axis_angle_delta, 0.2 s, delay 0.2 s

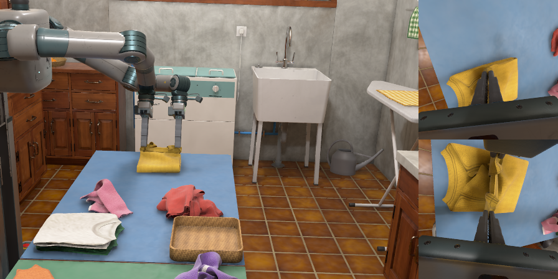R 512 36 858, 0 -40 -92, 0 -92 40, 3. L 652 38 857, 0 -40 -92, 0 -92 40, 4. Base. Camera 765 -1866 1476, 1 95 -30, 100 0 3

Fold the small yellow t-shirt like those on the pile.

right position: -0.2 4.4 -3.4; rotation: -1.00 -0.08 -0.01 4.9; gripper: 0.0
left position: -0.2 4.6 -3.5; rotation: -1.00 0.01 -0.01 5.5; gripper: 0.0
base: 0.0 0.0 0.0
